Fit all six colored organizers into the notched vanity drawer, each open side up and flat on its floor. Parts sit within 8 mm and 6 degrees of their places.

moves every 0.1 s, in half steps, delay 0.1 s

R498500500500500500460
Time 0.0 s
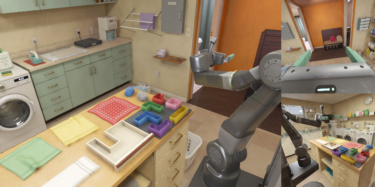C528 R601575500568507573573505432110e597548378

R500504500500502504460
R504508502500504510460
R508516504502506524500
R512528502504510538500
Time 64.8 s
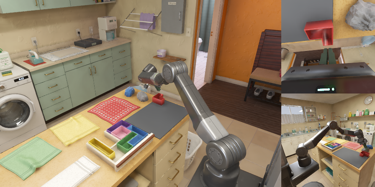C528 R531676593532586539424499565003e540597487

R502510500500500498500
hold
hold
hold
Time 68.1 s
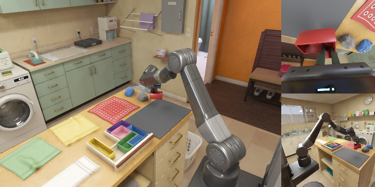C528 R517665565506586551401500510017e546567460

R448492390500436502500
R448494390498436500500
R450496390498438500500
R450498390498438500500
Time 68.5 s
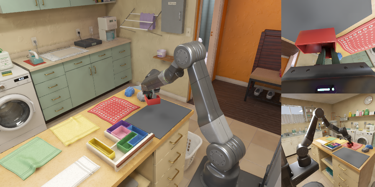C528 R504664539478585547409500458017e551557446

R450498388500438500500
R450498388498438500500
R450500386498438500500
R450500386498436500500
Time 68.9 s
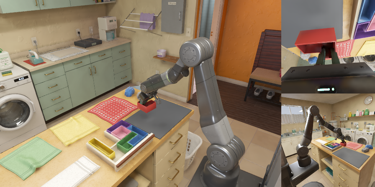C528 R494664518462585535433500426017e554553436

R450502386498436500500
R452502384498436500500
R452502384498436500500
R454504384498436500500
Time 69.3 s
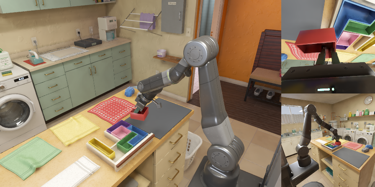C528 R484665493450586514474501403017e555551430

R454506384498436500500
R456506384498434500500
R456508384498434500500
R456510384496436500500
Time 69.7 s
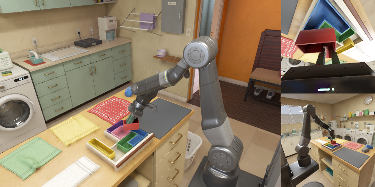C528 R474666468450586490522501402017e551551426

R458514384496436500500
R460518388498438500500
R466528400498444500500
R472534418498454500500
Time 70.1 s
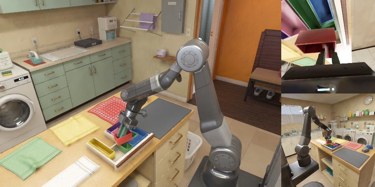C528 R465670444460586468563500422017e542554424

R484534450498472500500
R494526478498488500500
R500514494500496502500
hold
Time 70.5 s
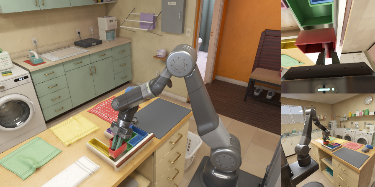C528 R462677435467586461576500435017e535557424

R502498500500500500500
hold
hold
hold
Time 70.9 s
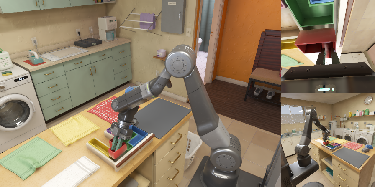C528 R462677435467586461576500435017e535557424

R502500500498500502500
R502504500
R502506500
R502508500
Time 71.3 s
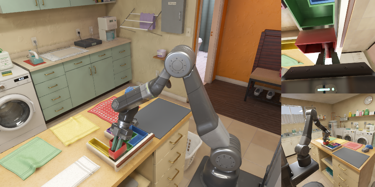C528 R462678435466585460576500435017e535558425

R502508500
R502508500
R502508498
R504510498
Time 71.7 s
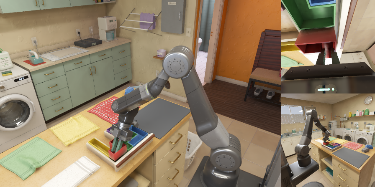C528 R462680435466585460576500435017e533559425

R504508500
R502508500
R502508500
R502508500
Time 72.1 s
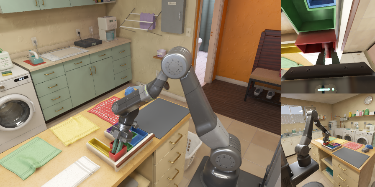C528 R462683435466585460576500435017e532560426

R502508500
R502510498
R502510498
R502508498
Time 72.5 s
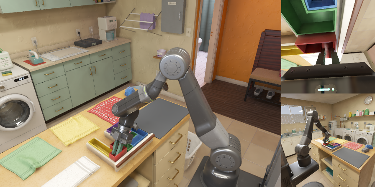C528 R462685435466585460576500435017e530561427

R502508498
R502508498
R500508498
R500508498
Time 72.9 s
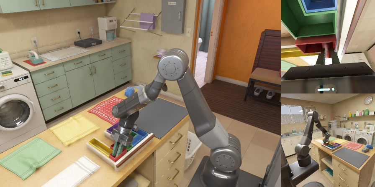C528 R462687435466585460576500435017e529562427

R500508496
R502510496
R502510498
R502508498
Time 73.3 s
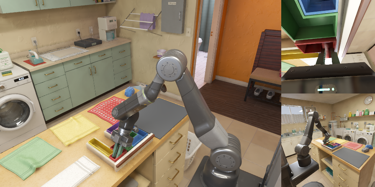C528 R462689435466585460576500435017e528563428

hold
hold
R502498498500500500491
R502498498500500500491
R502498498498500500491
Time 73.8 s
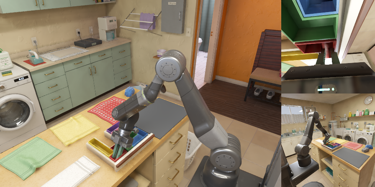C528 R462690435466585460576500435016e527563428

R502498498498500500492
R500500500
hold
hold
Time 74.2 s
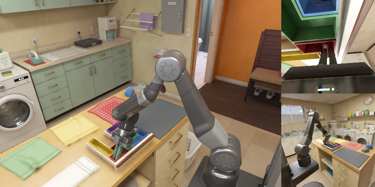C528 R462690435466585460576499435005e527563428

hold
R502498500500500500504
R502498500500500500504
R502498500500500500504
R502498500500500500504
R502498500500500502504
hold
